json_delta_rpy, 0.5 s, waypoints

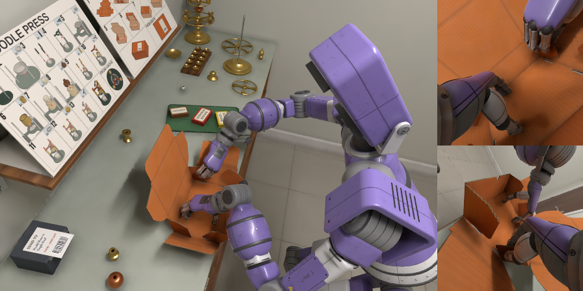R 515 -118 49, 46 1 -89, -4 100 -1, 0, tips 14 39 124, 20 52 125, 5 52 125, -12 53 122. L 475 39 17, 1 -1 -100, -99 14 -1, 73, tips 15 -3 124, 21 -91 125, 4 -91 125, -12 -92 122. Base. Camera 326 689 1000, 13 -71 -69, -96 -26 8

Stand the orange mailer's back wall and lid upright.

{"right": {"position": {"x": -12.3, "y": -1.0, "z": -17.4}, "rotation": {"roll": 0.4, "pitch": -5.4, "yaw": 0.1}, "thumb": {"thumb_x": 4.8, "thumb_y": 12.9, "thumb_z": -5.0}, "index": {"index_x": -0.3, "index_y": -5.9, "index_z": -2.3}, "middle": {"middle_x": 0.2, "middle_y": -3.6, "middle_z": -1.3}, "ring": {"ring_x": 0.6, "ring_y": -3.0, "ring_z": -1.0}}, "left": {"position": {"x": -5.6, "y": 2.6, "z": 34.0}, "rotation": {"roll": 1.0, "pitch": 0.3, "yaw": -0.5}, "grip": 0.75, "thumb": {"thumb_x": -4.1, "thumb_y": 0.1, "thumb_z": 0.0}, "index": {"index_x": 0.1, "index_y": -0.2, "index_z": 0.0}, "middle": {"middle_x": -0.8, "middle_y": 1.3, "middle_z": 0.4}, "ring": {"ring_x": -0.1, "ring_y": 0.3, "ring_z": 0.0}}, "base": {"forward": 0.1, "left": -0.1, "turn_left": 0.0}}
